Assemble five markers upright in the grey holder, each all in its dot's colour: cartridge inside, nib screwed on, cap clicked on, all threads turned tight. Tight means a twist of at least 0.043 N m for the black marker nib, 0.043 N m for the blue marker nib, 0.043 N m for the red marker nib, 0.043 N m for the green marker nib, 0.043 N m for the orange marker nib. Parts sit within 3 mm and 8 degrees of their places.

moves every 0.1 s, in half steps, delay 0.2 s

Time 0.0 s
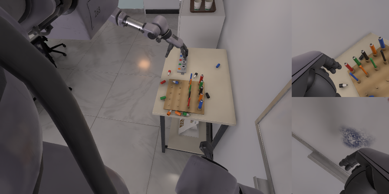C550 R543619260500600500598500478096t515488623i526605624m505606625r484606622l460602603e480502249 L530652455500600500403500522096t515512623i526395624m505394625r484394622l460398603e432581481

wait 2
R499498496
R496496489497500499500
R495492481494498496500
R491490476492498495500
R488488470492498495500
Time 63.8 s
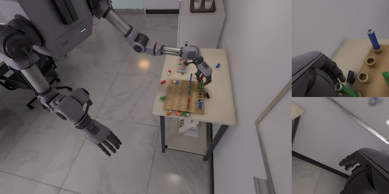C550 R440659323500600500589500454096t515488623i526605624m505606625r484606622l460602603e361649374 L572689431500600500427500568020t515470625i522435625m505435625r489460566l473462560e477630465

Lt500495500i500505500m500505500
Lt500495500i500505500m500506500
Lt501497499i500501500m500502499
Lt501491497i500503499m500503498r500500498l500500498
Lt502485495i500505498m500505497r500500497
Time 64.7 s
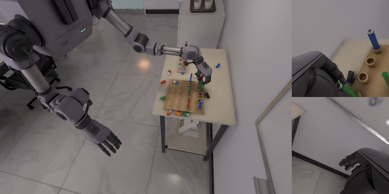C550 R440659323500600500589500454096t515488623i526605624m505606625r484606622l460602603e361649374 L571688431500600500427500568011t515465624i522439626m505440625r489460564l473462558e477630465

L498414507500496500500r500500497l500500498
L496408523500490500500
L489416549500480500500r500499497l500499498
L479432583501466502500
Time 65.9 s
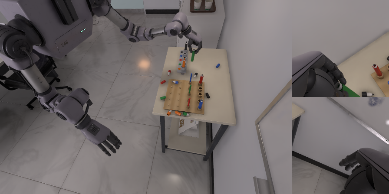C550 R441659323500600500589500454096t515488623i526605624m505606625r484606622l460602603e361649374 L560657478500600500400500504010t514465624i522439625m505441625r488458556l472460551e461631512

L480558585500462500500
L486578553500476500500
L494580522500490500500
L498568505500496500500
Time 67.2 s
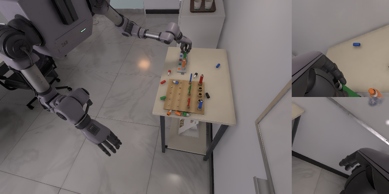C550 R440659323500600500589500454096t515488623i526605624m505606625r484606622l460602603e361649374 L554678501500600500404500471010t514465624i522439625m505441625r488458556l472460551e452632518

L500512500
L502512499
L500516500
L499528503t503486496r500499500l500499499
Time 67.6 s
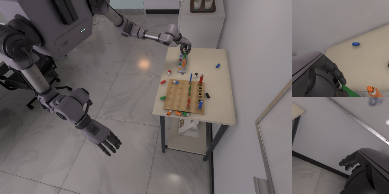C550 R440659323500600500589500454096t515488623i526605624m505606625r484606622l460602603e361649374 L554681501502600499404502472010t514465624i522439625m505441625r488458556l472460551e451633518

L500536500
L500532500
L502518499
hold
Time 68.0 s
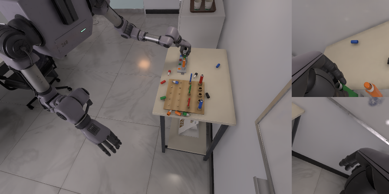C550 R440659323500600500589500454096t515488623i526605624m505606625r484606622l460602603e361649374 L554687501502600499404501472010t515465625i522439625m505441625r488457556l472460551e450635515

hold
L497504499
hold
Lt501489497i499507498m500504498
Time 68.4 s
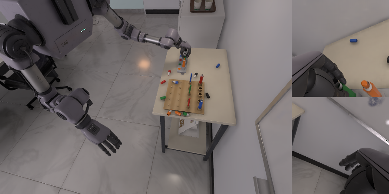C550 R441659323500600500589500454096t515488623i526605624m505606625r484606622l460602603e361649374 L555688501502600499404502472010t515466625i522439625m505441625r488457556l472460551e450635514

L498502501500498500500t500496499i500502499m500501499
L498502501500496500500t500501500i500499500m500499500
hold
L500502500500496500500t500501500i500499500m500499500
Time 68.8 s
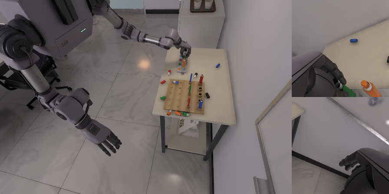C550 R440659323500600500589500454096t515488623i526605624m505606625r484606622l460602603e361649374 L555688501502600500404502471012t515466625i522438625m505440625r488457556l472460551e450635514

Lt500501500i500499500
L500496500501496502500t500503500i500497500m500497500
L500478500t500507500i501494500m500492500r500501503l500501502
L499458498500500500500t500507500i501493500m500492500r500502506l501502505
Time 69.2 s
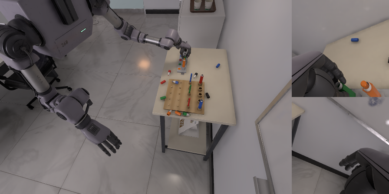C550 R440659323500600500589500454096t515488623i526605624m505606625r484606622l460602603e361649374 L554688501502600500405501468016t515468625i522437626m505439625r488457556l472460551e450635513

L500442494500504500500i500496500r500503507l501503506
L498438479500506500500r500502506l501502506
L500448444500516500500r500501504
L497466411498526501500r500500503l500500503
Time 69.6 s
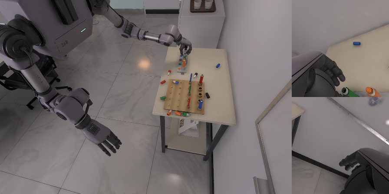C550 R440659323500600500589500454096t515488623i526605624m505606625r484606622l460602603e361649374 L554679500502600500405502469029t515475625i522431626m505431625r489460562l473462556e451633517

L495486384499534503500
L495496371501538502500
L495500367500538500500
L495500367500538500500
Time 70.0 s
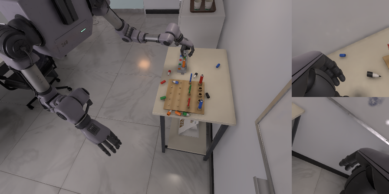C550 R440659323500600500589500454096t515488623i526605624m505606625r484606622l460602603e361649374 L553673477501600500400501492030t515475625i522431625m505431625r489460566l473463559e453639503

L495502367500540500500
L495502367500540500500
L496500368500538500500
L496500368501538502500
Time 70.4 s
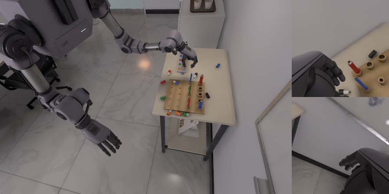C550 R441659323500600500589500454096t515488623i526605624m505606625r484606622l460602603e361649374 L552673449501600500402501520030t515475625i522431625m505431625r489460566l473463559e453644480

L496504386501534502500
L496508407500528500500
L497518443500518500500
L499528475
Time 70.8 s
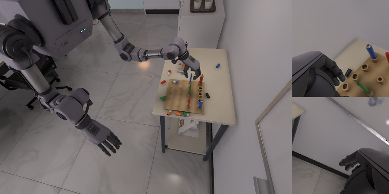C550 R441659323500600500589500454096t515488623i526605624m505606625r484606622l460602603e361649374 L551674425500600501410500544030t515475625i522431625m505431625r489460566l473463559e455643460

L500520496
L500508500
hold
hold
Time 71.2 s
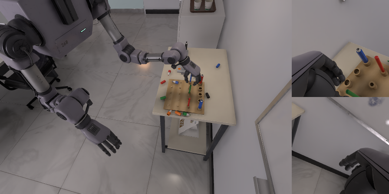C550 R440659323500600500589500454096t515488623i526605624m505606625r484606622l460602603e361649374 L551678422500600501412500547030t515475625i522431625m505431625r489460566l473463559e455642458

L498516501t500495500i500504500m500503500
L498532501498502501500t500496499i500502500m500501500
L497540499t501491498i500504499m500504499r500500499l500500499
L500534500499500498500t500498500i500502500m500502500r500500501l500499500
L500520500t500498500i500502500r500499500l500499500
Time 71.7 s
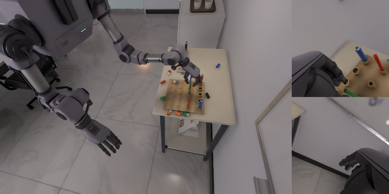C550 R440659323500600500589500454096t515488623i526605624m505606625r484606622l460602603e361649374 L551682421500600500412500547024t515472624i522433625m505433625r489460566l473463559e454643459

Lt500495498i500504499m500503499r500500498l500500499
Lt500501500i500501500m500501500r500499500l500501500
Lr500500501
Li500499501m500500501l500500501
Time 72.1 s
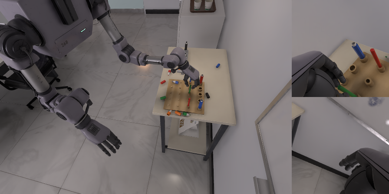C550 R440659323500600500589500454096t515488623i526605624m505606625r484606622l460602603e361649374 L551686421500600500412500547018t515468624i522436625m505435625r489460566l473462559e454643459

Lt500498500i500504500m500504500
Lt500496500i500505500m500505500
Li499506500m500505500
Lt500497500i500505500m500505500
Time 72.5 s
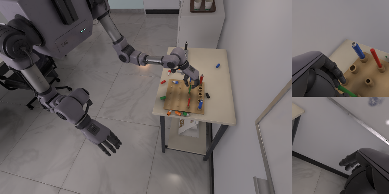C550 R440659323500600500589500454096t515488623i526605624m505606625r484606622l460602603e361649374 L551686421500600500412500547016t515469624i522438625m505438625r489460566l473462559e454643459

Lt500497500i499505500m500505500
Li499506500m500505500
Lt500497500i499506500m500505500
Lt500499501m500505500
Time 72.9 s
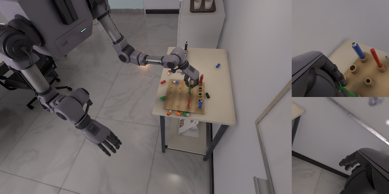C550 R440659323500600500589500454096t515488623i526605624m505606625r484606622l460602603e361649374 L551686421500600500412500547006t515465624i521444626m505444625r489460566l473462560e454643459

Lt500496499i500503499m500502499r500500499
Lt501489496i500504497m500503497r500500497l500500498
Lt502483493i500506497m500505496
L500498500t501485494r500500497l500500497
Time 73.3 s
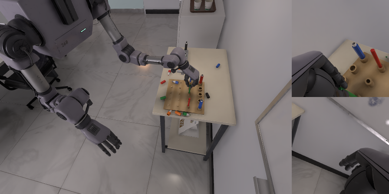C550 R441659323500600500589500454096t515488623i526605624m505606625r484606622l460602603e361649374 L551686421500600500412501547002t515465625i521448626m505447626r489460566l473462560e454643459

L500480500i499508497m500508497r500500497
L500460500t500488496l500500498
L501442502r500500497l500500498
L502432510501498502500r500500497l500500498
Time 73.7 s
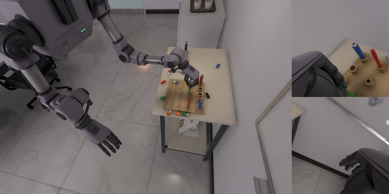C550 R440659323500600500589500454096t515488623i526605624m505606625r484606622l460602603e361649374 L551683421501600500412501547000t516461623i521448625m505446625r489460562l473462556e454643459

L502422533501490502500
L502424561500482500500t500487495r500499497l500499498
L504434593500474500500
L503450613501468502500
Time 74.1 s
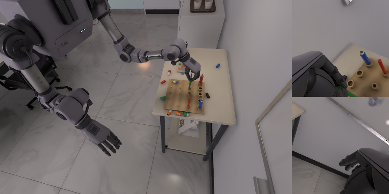C550 R441659323500600500589500454096t515488623i526605624m505606625r484606622l460602603e361649374 L551668426500600500410500543000t516461624i521448625m505447625r489459559l473462554e456642462

L504466621501466502500r500499499l500499498
L505474623500466500500
L504478625500466500500
L506478624500466500500
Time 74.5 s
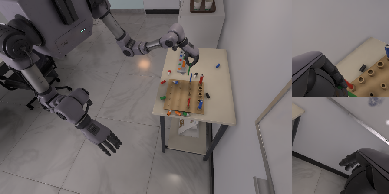C550 R441659323500600500589500454096t515488623i526605624m505606625r484606622l460602603e361649374 L552658449500600500402500521000t516461623i521448625m505447625r488458557l473461552e458642483

L507478622500464500500
L506478624501464502500
L505480623501466502500
L504486614500468500500
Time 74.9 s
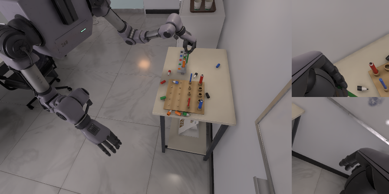C550 R441659323500600500589500454096t515488623i526605624m505606625r484606622l460602603e361649374 L553654472500600499400500499000t516461623i521448625m505447625r488458556l472461551e459636504

L503502595502472499500
L502522570500480500500
L501534536500488500500
L500538515
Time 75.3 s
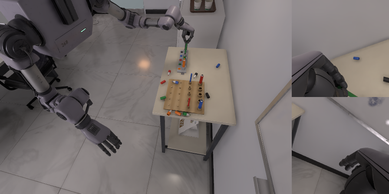C550 R441659323500600500589500454096t515488623i526605624m505606625r484606622l460602603e361649374 L554652496500600500403500476000t516461623i521448625m505447625r488458556l472461551e458621528

L499526503
Li500506498m500508496r500499499l500499499
hold
hold
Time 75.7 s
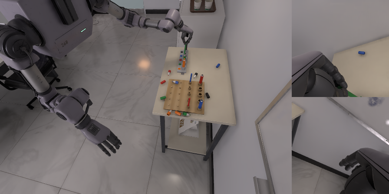C550 R440659323500600500589500454096t515488623i526605624m505606625r484606622l460602603e361649374 L554659501500600500404500471000t516461623i521448625m505447625r488458556l472461551e456621529

hold
hold
L502500499
hold
hold
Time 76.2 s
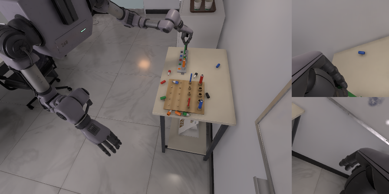C550 R440659323500600500589500454096t515488623i526605624m505606625r484606622l460602603e361649374 L554659501500600500404500471000t516461623i521448625m505447625r488457556l472460550e456621529

hold
L499508498506500493500
L499514498510500487500t499488496m500509495
L499514496
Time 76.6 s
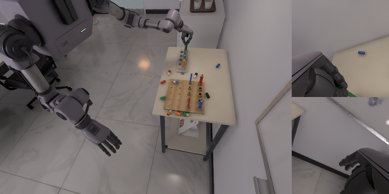C550 R440659323500600500589500454096t515488623i526605624m505606625r484606622l460602603e361649374 L554659501500600500404500471000t516461623i521448625m505447625r488457556l472460550e456621529

L499504498503500497500
L503498501
hold
hold
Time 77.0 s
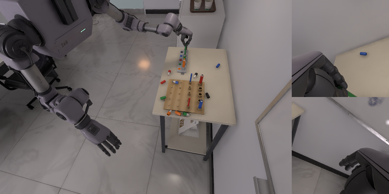C550 R441659323500600500589500454096t515488623i526605624m505606625r484606622l460602603e361649374 L554661500506600505404507471000t515462624i521449625m505447625r488457556l472460550e454625526

hold
L500502500
L498504501
L497508499
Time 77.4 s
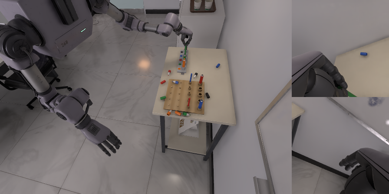C550 R441659323500600500589500454096t515488623i526605624m505606625r484606622l460602603e361649374 L555661501506600505404507471000t515462624i521449625m505447625r488457556l472460550e454625526

L500510500
L500512500
L499512498
L497512499
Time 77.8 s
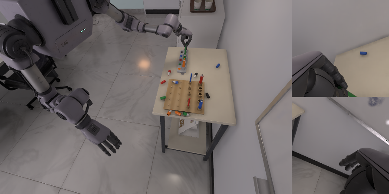C550 R440659323500600500589500454096t515488623i526605624m505606625r484606622l460602603e361649374 L554662501506600505404507471000t515462624i521449625m505447625r488457556l472460550e453626525

L496514500499500503500
L496516500
L496514500
hold
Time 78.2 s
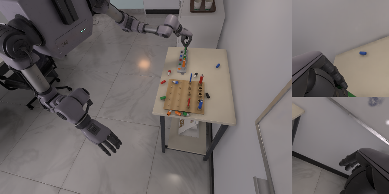C550 R441659323500600500589500454096t515488623i526605624m505606625r484606622l460602603e361649374 L555663500505600505404507472000t515462624i521449625m505447625r488457556l472460550e453627524

hold
L498506501500498500500t500490497i500503499m500506497
L500502500500496500500t500497499i500501500m500502499
L500502500500496500500t500501500i500499500m500499500
L500502500500496500500
